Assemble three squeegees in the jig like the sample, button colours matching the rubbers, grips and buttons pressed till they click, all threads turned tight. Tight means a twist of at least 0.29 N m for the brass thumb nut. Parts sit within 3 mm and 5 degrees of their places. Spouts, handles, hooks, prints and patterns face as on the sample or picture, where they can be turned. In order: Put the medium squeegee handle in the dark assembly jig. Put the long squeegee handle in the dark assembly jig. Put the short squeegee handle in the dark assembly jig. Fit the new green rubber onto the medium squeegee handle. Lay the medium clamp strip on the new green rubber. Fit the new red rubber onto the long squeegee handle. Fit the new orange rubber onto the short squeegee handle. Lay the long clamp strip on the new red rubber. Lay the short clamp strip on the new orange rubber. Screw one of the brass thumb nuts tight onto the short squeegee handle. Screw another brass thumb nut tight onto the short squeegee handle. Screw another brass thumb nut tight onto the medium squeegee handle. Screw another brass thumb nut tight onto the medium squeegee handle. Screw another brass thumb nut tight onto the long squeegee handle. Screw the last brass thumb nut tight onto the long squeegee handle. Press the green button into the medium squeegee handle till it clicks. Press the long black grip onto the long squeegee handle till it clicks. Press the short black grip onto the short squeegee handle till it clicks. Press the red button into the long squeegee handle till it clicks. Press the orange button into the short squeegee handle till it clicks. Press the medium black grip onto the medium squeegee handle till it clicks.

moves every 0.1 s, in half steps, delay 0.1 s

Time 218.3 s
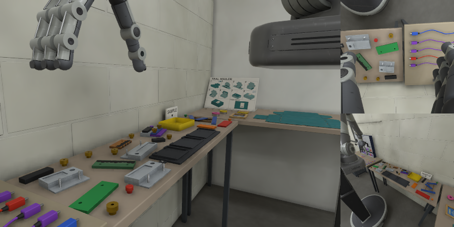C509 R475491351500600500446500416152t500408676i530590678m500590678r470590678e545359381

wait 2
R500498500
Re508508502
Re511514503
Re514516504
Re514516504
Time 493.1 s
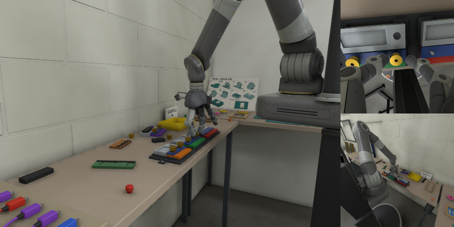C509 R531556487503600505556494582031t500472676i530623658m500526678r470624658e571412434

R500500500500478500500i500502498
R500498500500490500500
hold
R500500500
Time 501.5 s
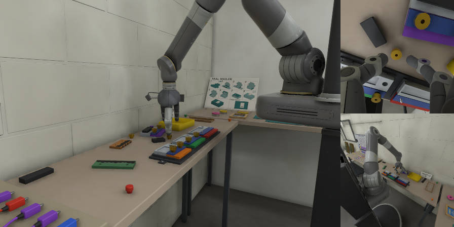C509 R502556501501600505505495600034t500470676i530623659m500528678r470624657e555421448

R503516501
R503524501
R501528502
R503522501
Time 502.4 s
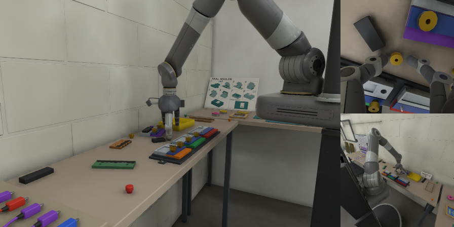C509 R502562501501600505505495600034t500470676i530625657m500528678r470624657e553423449

hold
Rm500495500
Rt500505500m500495500
Rm500495500
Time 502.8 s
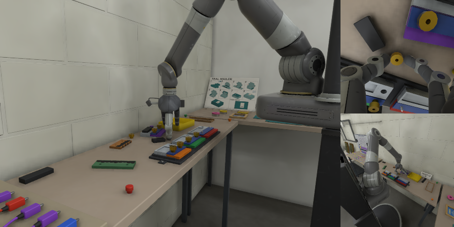C509 R502562501501600505505495600026t500474676i530625657m500523678r470624657e553423449

Rt500501500m500499500
Rt500502499i500496503m500496498r500498502
Ri500493506r500496504
Rt500504499i500493506m500494498r500495505
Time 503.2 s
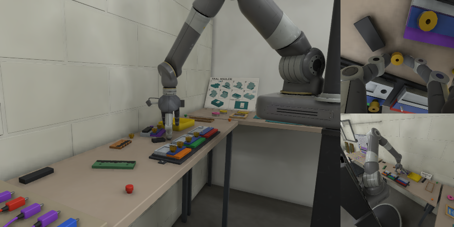C509 R502562501501600505505495600022t500476676i530622659m500521678r470624658e553423449

Ri500493505m500495499r500495504
R500492500i500493505r500496503
R500480500i500494504
R502460499500496500500
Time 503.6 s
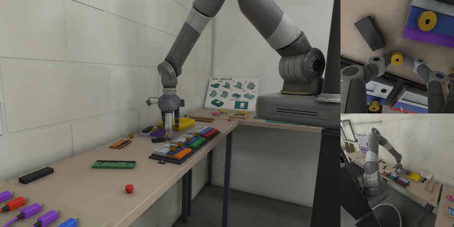C509 R502561501501600505505495600021t500477676i530614665m500521678r470615666e553423449

R504440500500488500500
R510436501499472498500
R515448503498452497500
R521468504497434495500
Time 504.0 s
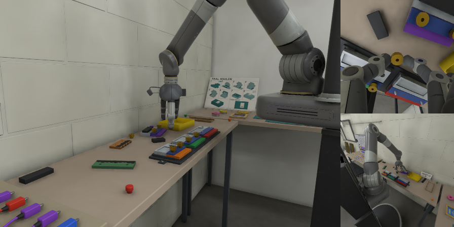C509 R504549501500600505489495599021t500477676i530611667m500521678r470613667e560416450

R525486504497422495500
R527496503497418495500e521478532
R529500502497416495500
R526500501497416495500
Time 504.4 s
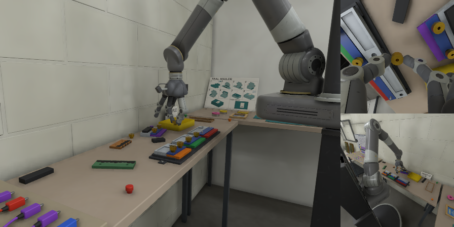C509 R509546501501600504435498576021t500477676i530611667m500521678r470613667e567409458

R527498503497418495500
R527498503496418498500
R527500503496416498500
R527500503496416498500
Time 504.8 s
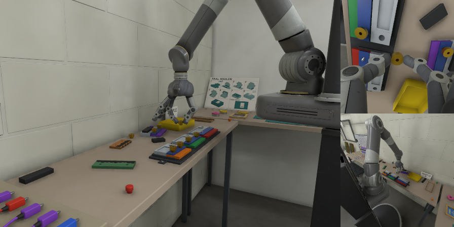C509 R515546502502600503404501529021t500477676i530611667m500521678r470613667e572405465

R527500503495418496500
R527498503495416496500
R527498503495416499500e521490520
R527500503496418500500
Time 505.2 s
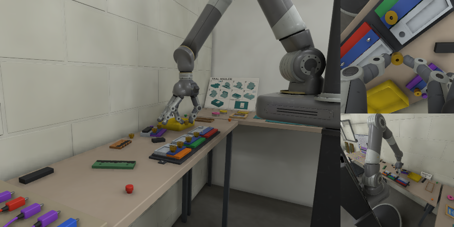C509 R521546502503600501410503457021t500477676i530611667m500521678r470613667e577403472

R527500503496416500500
R527500503496416498500
R527500503496416498500
R526498501496416500500
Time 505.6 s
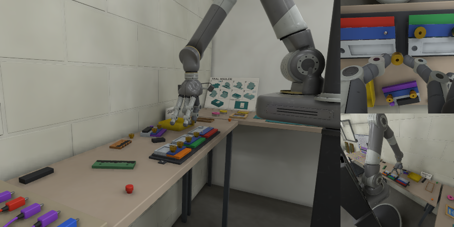C509 R527546503503600500454501411021t500477676i530611667m500521678r470613667e581401477

R527498503494416501500
R530500504496416500500
R525500504496416500500
R524500502496420500500
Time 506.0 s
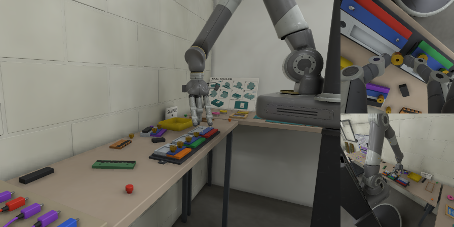C509 R533546504504600498518498402021t500477676i530611667m500521678r470613667e587399481

R524502502496422500500
R522506501496434500500
R517512502496452500500
R510518501498470501500
